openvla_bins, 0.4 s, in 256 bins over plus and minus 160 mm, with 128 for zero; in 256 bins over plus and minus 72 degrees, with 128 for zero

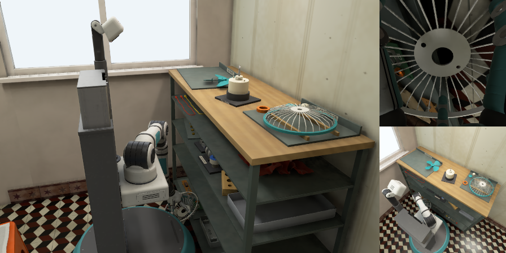R -52 540 2024, 43 76 48, -59 -17 79, 158, tips 0 -105 138, 90 -29 144, 51 70 146, -52 72 146, -92 -30 143. Base. Camera 1359, 0 -92 -40

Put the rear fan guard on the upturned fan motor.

125 129 132 125 129 130 255 128 128 128 128 128 128 128 128 128 128 128 128 128 128 128 128 128 128
